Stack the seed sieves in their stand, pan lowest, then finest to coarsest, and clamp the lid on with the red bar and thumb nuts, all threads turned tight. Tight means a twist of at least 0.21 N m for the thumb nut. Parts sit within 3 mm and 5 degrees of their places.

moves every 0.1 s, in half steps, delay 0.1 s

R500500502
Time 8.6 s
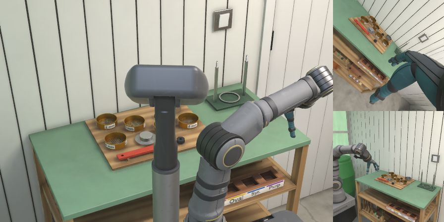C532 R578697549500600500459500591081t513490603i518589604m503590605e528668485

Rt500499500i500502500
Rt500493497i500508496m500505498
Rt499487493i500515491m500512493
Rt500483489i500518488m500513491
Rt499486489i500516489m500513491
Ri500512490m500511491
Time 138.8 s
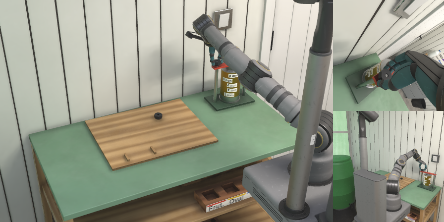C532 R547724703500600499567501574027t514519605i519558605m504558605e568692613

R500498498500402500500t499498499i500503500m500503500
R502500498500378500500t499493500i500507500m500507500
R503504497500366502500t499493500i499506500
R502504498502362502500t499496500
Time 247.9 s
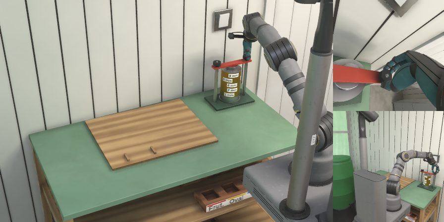C532 R577725716500600500517500599023t504521604i519556605m503557605e586674613

R498494500t501499500i500502500m500502500
R500494500t501499500i500502500m500502500
R500492500t503494500i500506500m500505500
R502484500t506488500i500511500m500510500
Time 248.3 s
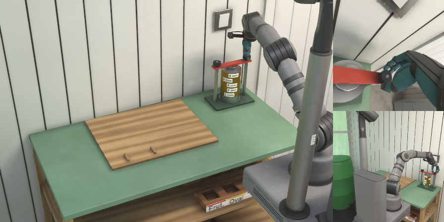C532 R577724716500600500518500598030t505518604i519560605m503561605e586674613

R502470498t507485500i499515500m500514500
R506450493500496500500
R507436487500490500500t503495500m501506500
R512430476500478500500
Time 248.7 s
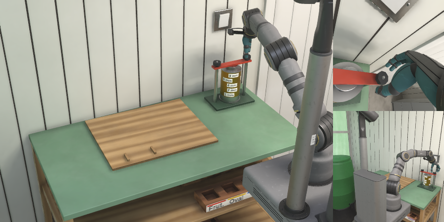C532 R577718716500600500516500599057t511504604i518573605m503573605e588672611

R516430467500466500500
R520434457500460500500
R523440454500460500500
R520456457500468500500
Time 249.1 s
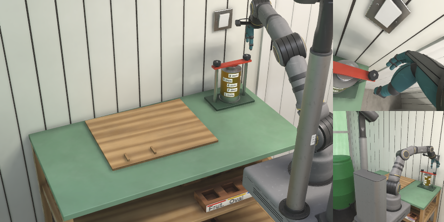C532 R580705709500600500494500600058t512504604i518574605m504574606e595664605

R516470465500476500500
R511484478
R504492491498494500500
hold
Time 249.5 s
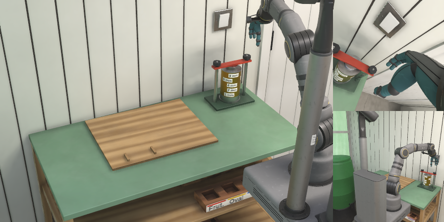C532 R582701704500600501484499599058t512504604i518574605m504574606e599661601

hold
R502500500
hold
hold
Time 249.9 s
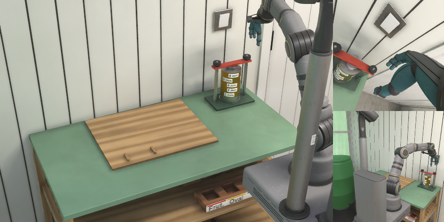C532 R582701704500600500483500599058t512504604i518574605m504574606e599661601

hold
hold
hold
hold
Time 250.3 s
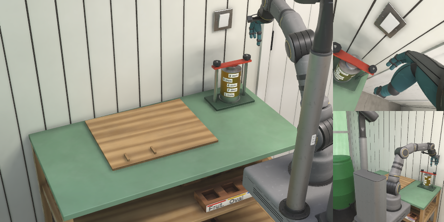C532 R583701704500600500483500599058t512504604i518574605m504574606e599661601

hold
hold
hold
hold
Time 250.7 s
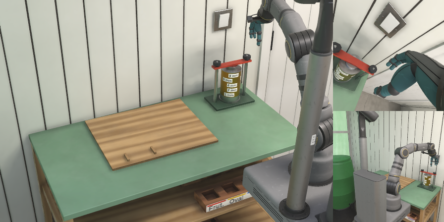C532 R583701704500600500483500599058t512504604i518574605m504574606e599661601

done
